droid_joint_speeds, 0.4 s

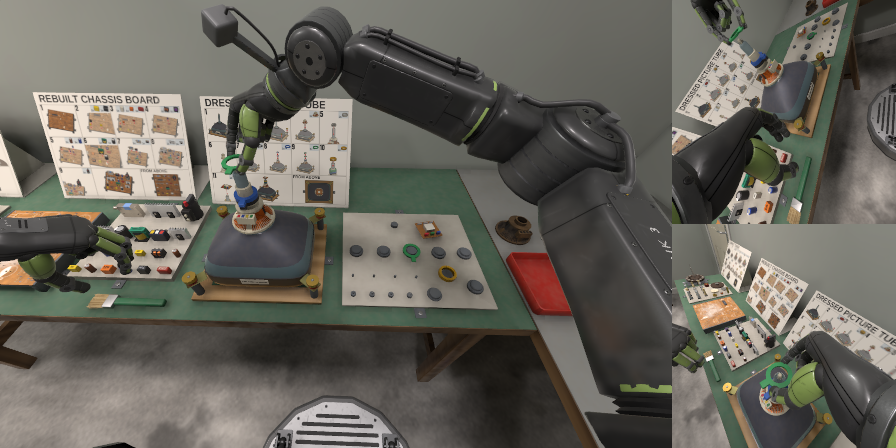R joints 99 7 -77 80 91 -59 51, 465 184 289, -28 41 -87, 82 58 1, 24, tips 15 19 124, 15 72 125, 7 45 62, -11 43 56, -22 42 51. L joints 94 109 -82 123 114 -68 -33, 305 390 169, 1 1 -100, -70 71 0, 41, tips 15 -19 124, 24 -75 125, 7 -75 125, -10 -40 66, -22 -40 59. Torso joints 304. Base. Head 2 47. Camera 101 5 524, 68 2 -73, 3 -100 0

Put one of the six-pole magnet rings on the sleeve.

[-0.08, -0.02, 0.04, -0.08, 0.07, 0.01, -0.20, 0.91, 0.000, 0.000, 0.000, 0.000, 0.000, 0.000, 0.000, 0.000, 0.000, 0.000, 0.000, 0.000, 0.000, 0.000, 0.000, 0.00, 0.00, 0.00, 0.00, 0.00, 0.00, 0.00, 0.57, 0.000, 0.000, 0.000, 0.000, 0.000, 0.000, 0.000, 0.000, 0.000, 0.000, 0.000, 0.000, 0.000, 0.000, 0.000, 0.000, 0.000, 0.000, 0.000, 0.00, 0.00]
